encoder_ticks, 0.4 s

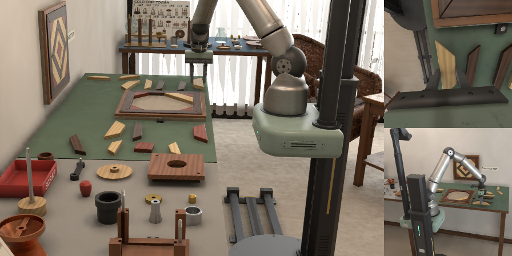R joints 27 34 -34 110 27 44 13, 330 -386 42, 0 0 -100, 100 3 0, 38. Torso joints 453. Base. Camera 370 1724 569, -1 -94 -33, -100 0 3
2350,2433,1664,3300,2351,2549,2197,38,453,0,0,2048

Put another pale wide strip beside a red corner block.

2237,2414,1626,3303,2352,2573,2386,29,453,0,0,2048
